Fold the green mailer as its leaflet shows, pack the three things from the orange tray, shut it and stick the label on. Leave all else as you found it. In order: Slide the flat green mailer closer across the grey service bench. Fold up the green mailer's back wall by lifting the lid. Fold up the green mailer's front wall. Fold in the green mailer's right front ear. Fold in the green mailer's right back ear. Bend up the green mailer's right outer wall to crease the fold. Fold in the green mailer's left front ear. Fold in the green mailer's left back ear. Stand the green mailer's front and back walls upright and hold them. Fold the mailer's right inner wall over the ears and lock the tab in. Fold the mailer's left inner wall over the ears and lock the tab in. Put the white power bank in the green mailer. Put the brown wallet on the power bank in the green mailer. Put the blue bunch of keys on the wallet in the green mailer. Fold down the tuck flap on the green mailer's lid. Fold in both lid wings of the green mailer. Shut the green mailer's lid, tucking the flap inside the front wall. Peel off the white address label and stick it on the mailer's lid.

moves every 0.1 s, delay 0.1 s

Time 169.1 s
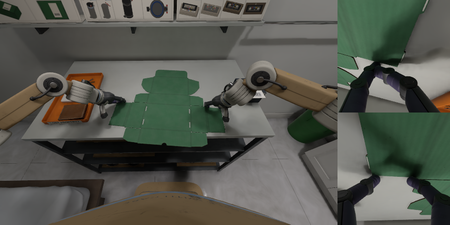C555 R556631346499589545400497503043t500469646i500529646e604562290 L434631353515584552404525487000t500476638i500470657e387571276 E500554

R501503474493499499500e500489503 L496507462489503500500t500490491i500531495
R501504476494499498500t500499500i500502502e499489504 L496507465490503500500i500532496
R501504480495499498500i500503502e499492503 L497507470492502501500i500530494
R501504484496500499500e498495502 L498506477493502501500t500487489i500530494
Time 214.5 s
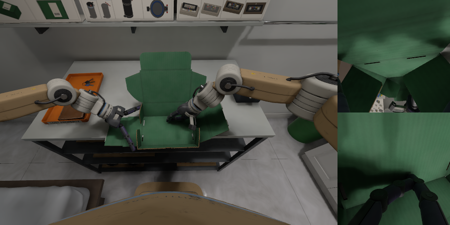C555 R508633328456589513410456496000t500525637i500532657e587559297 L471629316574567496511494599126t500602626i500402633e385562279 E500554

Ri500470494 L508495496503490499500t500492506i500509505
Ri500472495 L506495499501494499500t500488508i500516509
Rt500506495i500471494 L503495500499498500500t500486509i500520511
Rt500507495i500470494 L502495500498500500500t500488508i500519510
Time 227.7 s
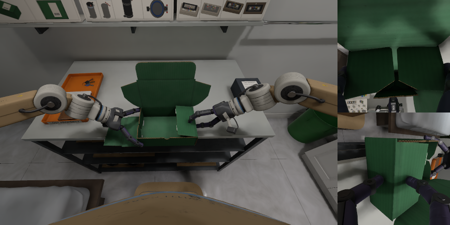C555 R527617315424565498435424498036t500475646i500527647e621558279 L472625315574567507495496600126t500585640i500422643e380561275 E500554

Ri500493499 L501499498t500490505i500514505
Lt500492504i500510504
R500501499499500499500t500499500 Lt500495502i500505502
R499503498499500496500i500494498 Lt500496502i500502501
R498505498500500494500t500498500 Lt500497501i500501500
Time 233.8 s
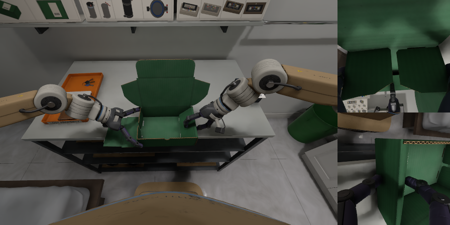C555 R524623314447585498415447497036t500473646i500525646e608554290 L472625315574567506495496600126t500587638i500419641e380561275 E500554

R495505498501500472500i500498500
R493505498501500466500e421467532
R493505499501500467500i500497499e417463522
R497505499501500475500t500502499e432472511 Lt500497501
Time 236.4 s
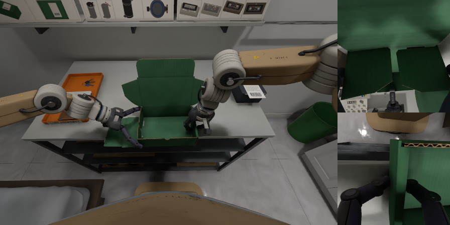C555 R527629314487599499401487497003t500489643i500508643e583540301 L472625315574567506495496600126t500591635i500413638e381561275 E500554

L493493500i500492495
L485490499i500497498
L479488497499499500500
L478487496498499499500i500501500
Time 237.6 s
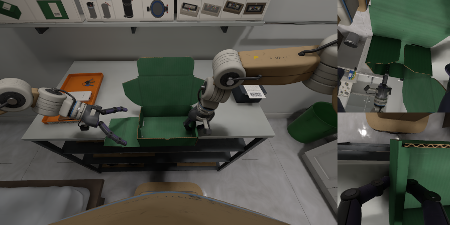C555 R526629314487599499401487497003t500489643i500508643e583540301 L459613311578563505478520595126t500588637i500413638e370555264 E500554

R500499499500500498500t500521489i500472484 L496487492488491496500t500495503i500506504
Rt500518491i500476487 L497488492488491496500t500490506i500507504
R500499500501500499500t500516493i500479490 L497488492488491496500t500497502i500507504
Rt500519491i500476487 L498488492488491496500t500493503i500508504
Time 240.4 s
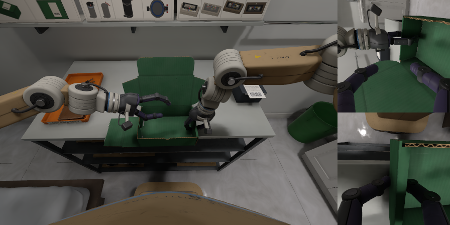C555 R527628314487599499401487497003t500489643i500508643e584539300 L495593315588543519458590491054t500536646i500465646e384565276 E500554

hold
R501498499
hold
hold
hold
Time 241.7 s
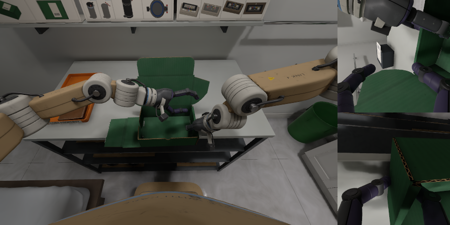C555 R527629314479591537402482489005t500489644i500510645e590543299 L523599326589543518458590491059t500538646i500462647e410570290 E500554

Rt500505498 L529507506
Ri500491496 L521508504
Rt500504498 L512510501
Rt500506498i500490496 L504510500
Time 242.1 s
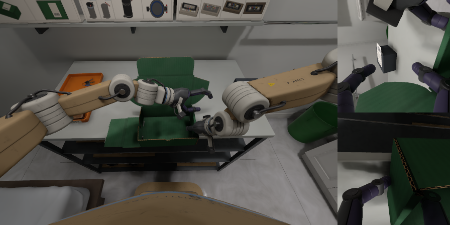C555 R527629314478589541403481488005t500489644i500511645e590544299 L535603330588543518458590491059t500538646i500462647e423571292 E500554

Ri500490497 L500509499
L499509499
L499510499t500504501
Rt500506498 L499512499t500507501
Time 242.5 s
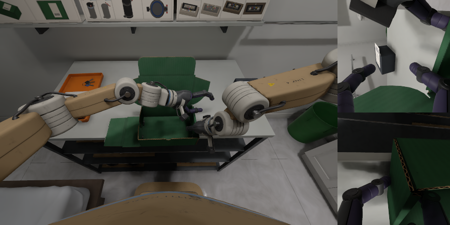C555 R527629314478589541403481488005t500489644i500510646e590544299 L537606331588543519458590491054t500533645i500462647e425572292 E500554

Lt500510501
R499500499 L500511499t500513501
Lt500516501
Lt500518501
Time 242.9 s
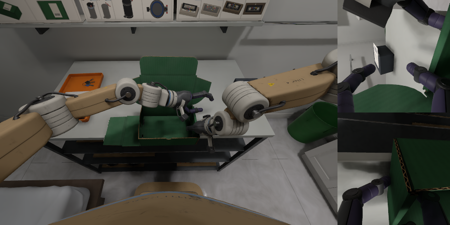C555 R527629315478589541402481488005t500489645i500510646e590545299 L537607331588544519457590491050t500529645i500462647e425572292 E500554

L499509499t500519501
Lt500521500
Lt500522500
Lt500522500
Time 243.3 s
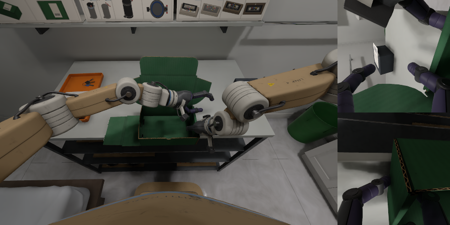C555 R527629315478589541402481488005t500489645i500510646e590545299 L537606331588544519457590491053t500531646i500462647e426572293 E500554

L498509499t500522500
R499499499500501498500 L498502499t500523499
R498499499500501497500t500504499i500493497 L496493498t500523499
R498499499500501496500t500501500i500497499 L485488496
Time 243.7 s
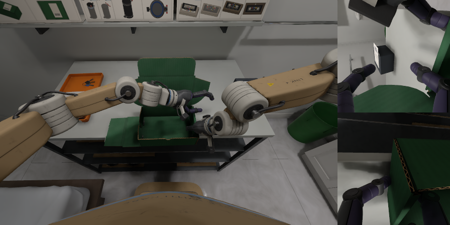C555 R527629315479589541402482488005t500489644i500510646e589544300 L537605331587545519457590490060t500538646i500462647e425571293 E500554

R499498498500502496500t500498500i500500499 L471485492
R498498498500502495500t500496500i500502500e481490504 L459486489t500504500e458496494
R498497498500502495500t500499500i500499500 L451490487t500501500e452495489
R499493498500502496500t500498500i500501500e482485503 L448492484t500489501e450496484
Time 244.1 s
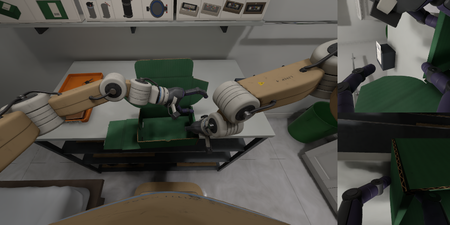C555 R527629314485590541401488490009t500487645i500512646e582542301 L527600328588544519457590491076t500555645i500462647e414570291 E500554

R499487498500502497500t500497500i500503500e485480501 L449495482t500485501e451497480
R500475498t500496500e488466499 L450496481t500487501e454495477
R499463499t500498500i500504500e493454495 L450497480t500493500e455493473
R496460501498500502500t500499501i500503500e506459493 L450497479
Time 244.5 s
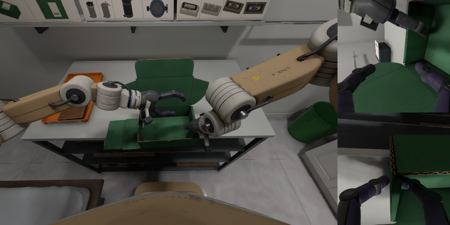C555 R527623314490590541401492493014t500484645i500514646e576532301 L506598321588543520458590491063t500542646i500462647e394568283 E500554

R491466502494499504500t500497501i500501500e516474493 L451498479
R481478506486498510500t500500501 L449498480
R472490509480497515500 L449500481500500501500
R468501511478496517500t500503499i500495498 L450502483501500503500
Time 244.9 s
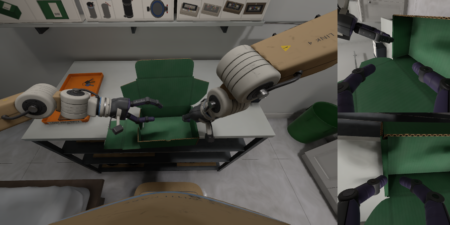C555 R524611315486592536401488492019t500482646i500517647e581520299 L488598314588543520458590491060t500539646i500462647e377564269 E500554

R470510511481496516500t500504500i500497500 L451504484502500504500
R476519508486497512500t500502499i500496499 L451507486503501506500
R483526504491498508500t500503501i500498501 L451509487504501508500
R488533501496499505500t500501500i500498500 L450512489504500509500
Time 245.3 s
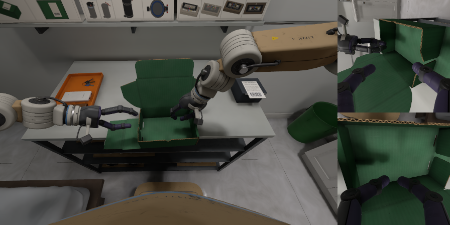C555 R509614318464593506407464495012t500485645i500513646e585530300 L464600307585547521453588493060t500539646i500462647e365556253 E500554

R493535499t500504499i500494498 L452515490504498509500
R497529499t500501500i500499500e493519501 L456519491502497508500
R499522499t500503499i500496499e493513501 L458523491500495507500
R500515499t500502501i500499502 L462528491499492505500
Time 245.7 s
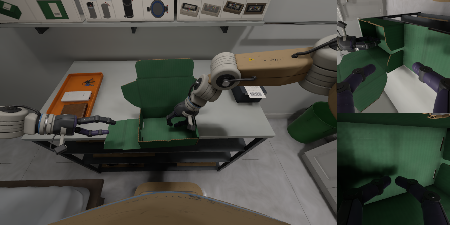C555 R505627319460592501409460496005t500488645i500509645e581541301 L444607303578556526442582496060t500539646i500462647e360547240 E500554

R500511498t500503501i500498501 L466532491497490504500
R501507498t500501502i500497501 L469537491495487502500
Rt500499503i500495500 L471542491494484500500
Rt500499503 L475543492493484499500
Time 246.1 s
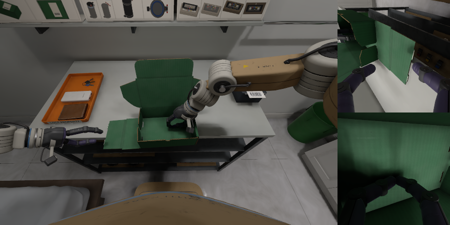C555 R505631319459591502409459496000t500497643i500510647e581543301 L428621300571562534440578484060t500539646i500462647e359545234 E500554

Rt500497502i500493497 L478543492493485499500
Rt500501500i500486494 L485543495495489500500
Rt500503499i500482492 L492541497498493500500
L498526498
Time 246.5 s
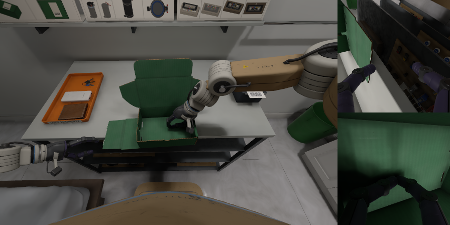C555 R505631319459591502409459496000t500498643i500510648e581543301 L419640298565564542446577466060t500539646i500462647e360550234 E500554

L501508498500499501500
hold
hold
hold
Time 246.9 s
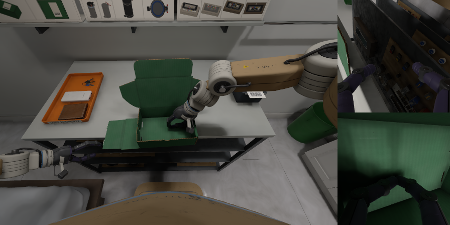C555 R505631319459591502409459496000t500499643i500509648e581543301 L418647297564564543447577464060t500539646i500462647e361555236 E500554

hold
L501498500
hold
hold
L501499500
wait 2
Rt500510495i500472485 L516498496500499500500
Rt500520487i500459471 L531498492500498500500t500499500i500502500
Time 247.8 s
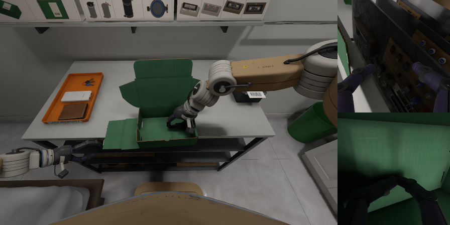C555 R505631319459591502409459496000t500499643i500509648e581543301 L418647298563564543447577464060t500539646i500462647e361555236 E500554

Rt500524483i500453463 L535495491500497500500i500501500
Ri500453463 L529489492500497500500
Ri500454463 L518477495
L509466498i500499500
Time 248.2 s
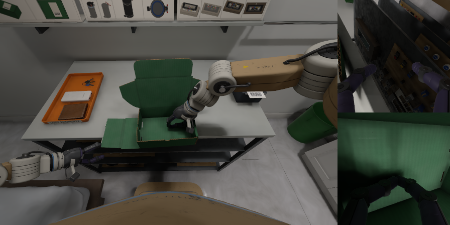C555 R505631319459591502409459496000t500500642i500508647e581543301 L430645295562564545448577462058t500538646i500463647e361557236 E500554

L507461500
L510461501
L514463502500501500500
L518464503500503500500
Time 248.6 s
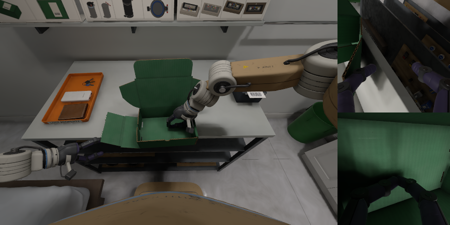C555 R505631319459591502409459496000t500501642i500508647e581543301 L434631295561564546448577461058t500538646i500463647e359549233 E500554

Rt500518488i500460471 L521468508500508500500i500498500
Rt500512492i500467479 L523470513500513500500
Rt500506496i500476487 L525475516500517499500e506510528
Rt500500499i500485493 L528478518500518500500
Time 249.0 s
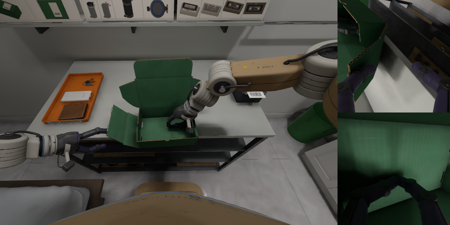C555 R505631319459591502409459496000t500500642i500508647e581543301 L442617298566565539445576467058t500538646i500463647e359547236 E500554

Rt500494501i500495498 L531481519500519500500
Rt500506496i500479488 L532486518500518500500
Rt500518489i500464474 L531492517500517500500
Rt500525484i500456464 L528498514500515500500t500499500
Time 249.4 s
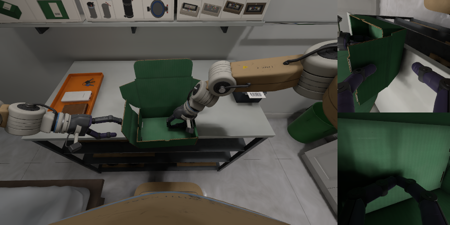C555 R505632319459591502409459496000t500497642i500508647e581544301 L454610305574564521438577483058t500538646i500463647e364553252 E500554

L522506510500512501500
Ri500456465 L516512506500509501500i500501500
L513515502t500496499i500507499
Rt500522486 L513516500t500491499i500514498
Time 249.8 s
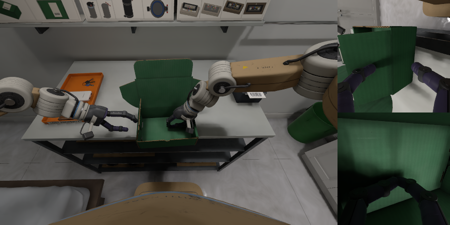C555 R505632319459591502409459496000t500500641i500508646e581544301 L463612309576564508436577493058t500537646i500462647e372558265 E500554

L512517500500500502500t500486497i500522496
R502501498t500522486i500455464 L510517499500500504500t500499501i500503501
R500492497500498499500t500519487i500458468 L509515499500499505500t500498500i500507500
R498481496500497499500t500516489i500461472 L508511499500499506500t500502501i500500501
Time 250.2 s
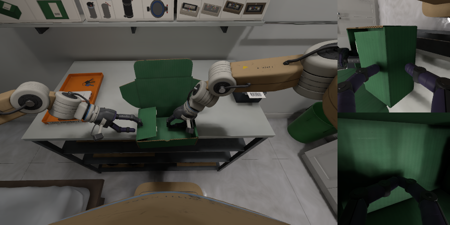C555 R505632319459591502409459496000t500501641i500508647e581544301 L468619311576565505435576495040t500527644i500469646e376562269 E500554

R498472496500497500500t500509493i500471481 L507507499499500508500t500495499i500508499
R501468497t500494500i500491494 L507506498499500511500i500509499
R503466497t500483504i500507501 L506506498499500515500
R503467497t500482504i500512502 L505505498499499518500t500498500i500510499
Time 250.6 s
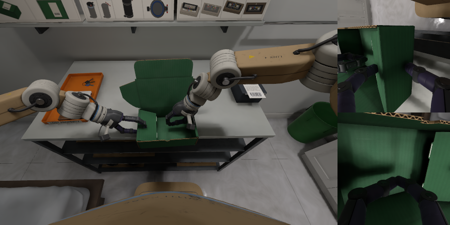C555 R504622318459591501409460492000t500498641i500507646e581537301 L471622311569572505428569495040t500525645i500468646e380562273 E500554

R502468497499500501500t500485503i500513502 L504504499499499521500t500497500i500510499
R502469497499500502500t500491501i500511501e508481497 L503504499499500522500t500495499i500512498
R501473498500501506500t500496501i500506500 L504503499498500521500t500494499i500513498e539480532
R500477497500502509500t500496501i500505500 L504502499498500521500t500493499i500513498e542472531
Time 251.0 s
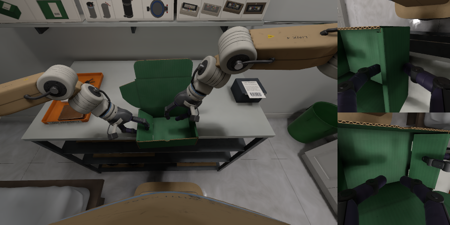C555 R505610317458591500409458493021t500480645i500518648e584530300 L472624310551586504415552494034t500523645i500472645e390558284 E500554

R499482497499503513500i500503499 L504502500499499521500t500493499i500512498e546468528
R498486496499504516500t500496500i500504499 L504502500500499521500t500492498i500510498e550468524
R498488496500504518500 L504502500499500521500t500494499i500505500e554472519
R497489496500504519500t500496500i500505500 L503503499499500519500t500497500i500502501e552477513
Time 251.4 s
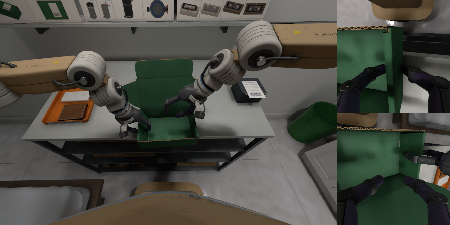C555 R504601316443582502418443497033t500475646i500524647e595531297 L473625311522598501403522492019t500518644i500482644e408546296 E500554

R497489497499504520500i500503500 L502505499499500514500t500499500i500501500
R496490496499504520500t500496500i500505500 L500507499500500508500t500500499i500500499e524492503
R495490497500505520500i500503500 L498507499t500501499i500500499e510495501
R495490497500505518500 L496505498501499499500t500500501i500499501e498497500
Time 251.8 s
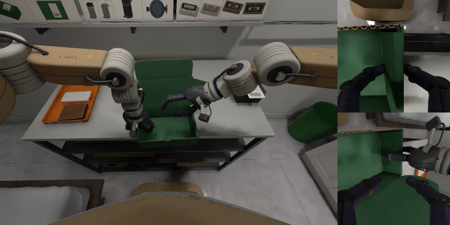C555 R502597315425566505434425502040t500471646i500528647e606541292 L473627311502600500400502493022t500519645i500481645e423539300 E500554

R497493497500503512500 L495503498500499496500t500493499i500511498e488503499
L495501498500500495500t500482493i500526490e484504498
L494501498500500496500t500472486i500541478
L495500498500500496500t500471484i500543474
